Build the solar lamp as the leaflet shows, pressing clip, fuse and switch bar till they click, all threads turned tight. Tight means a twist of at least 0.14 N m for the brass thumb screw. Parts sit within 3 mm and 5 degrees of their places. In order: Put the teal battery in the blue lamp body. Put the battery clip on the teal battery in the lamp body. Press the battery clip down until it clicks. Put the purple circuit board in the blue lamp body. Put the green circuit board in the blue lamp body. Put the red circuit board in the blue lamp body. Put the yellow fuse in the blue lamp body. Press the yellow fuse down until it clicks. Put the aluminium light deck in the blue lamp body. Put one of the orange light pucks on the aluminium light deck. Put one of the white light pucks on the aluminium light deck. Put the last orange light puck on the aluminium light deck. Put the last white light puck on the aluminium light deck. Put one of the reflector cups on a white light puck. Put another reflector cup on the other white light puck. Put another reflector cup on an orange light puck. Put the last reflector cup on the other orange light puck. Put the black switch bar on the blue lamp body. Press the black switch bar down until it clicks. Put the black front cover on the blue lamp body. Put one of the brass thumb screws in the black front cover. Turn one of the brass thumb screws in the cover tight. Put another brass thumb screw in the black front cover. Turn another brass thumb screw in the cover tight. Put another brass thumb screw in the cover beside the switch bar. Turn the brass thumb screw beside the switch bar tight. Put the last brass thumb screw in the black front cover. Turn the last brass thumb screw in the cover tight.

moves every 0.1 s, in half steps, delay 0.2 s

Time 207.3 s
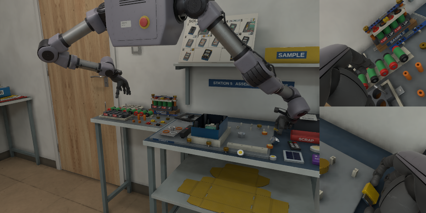C514 R654612548479595523539487591018t515523608i523569610m505543574r489540566l473538559e595527485 L443569620500600500450500413096t515512623i526395624m505394625r484394622l460398603e366500553

Rt500502500i499495500
Rt500498499i500499499
Rt501501499i500498498m500500498r500500499l500500499
Rt501503499i500497498m500500497r500500497l500500497
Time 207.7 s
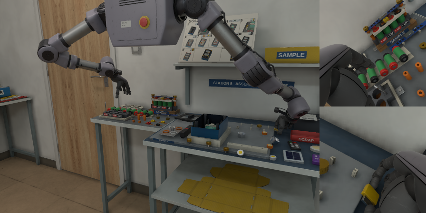C514 R654612548479595523539487591015t515524609i523565610m505543574r489540566l473538559e595527485 L443569620500600500450500413096t515512623i526395624m505394625r484394622l460398603e366500553

Rm500500497
Rt500505499i499495499m500500497r500500497
Rm500500497r500500497l500500498
Rm500500497l500500498
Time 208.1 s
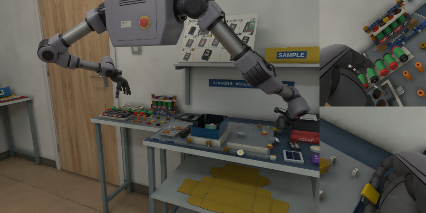C514 R654612548479595523539487591014t515524609i522564609m505544571r489540563l473538556e595527485 L443569620500600500450500413096t515512623i526395624m505394625r484394622l460398603e366500553

R499496502t501505498i500495498m500500497r500500497l500500498
R491476505498496499500m500500497r500501497l500501498
R479456512498490495500m500500497l500501498
R458450526495480488500m500500497r500501497l500501498
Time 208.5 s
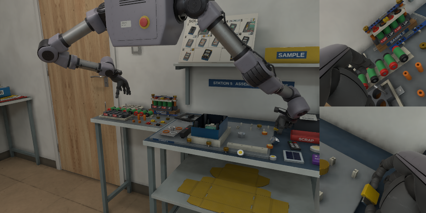C514 R653611548479595522539487591014t514525609i522564609m505544567r489540559l473538554e595527483 L443569620500600500450500413096t515512623i526395624m505394625r484394622l460398603e366500553

R439460539492472485500
R429470545493468483500m500501498r500501498l500501498
R427478545494466481500
R431486542495466482500
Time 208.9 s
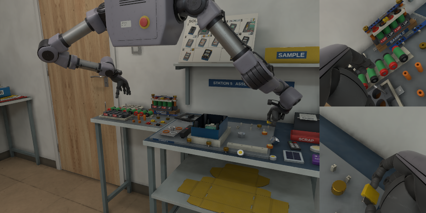C514 R642602555486598515520488597014t514525609i522564609m505544564r488542556l473539552e589528474 L443569620500600500450500413096t515512623i526395624m505394625r484394622l460398603e366500553

R429494545495466482500
R430502544496466480500
R430508544498466481500
R429512541501466480500
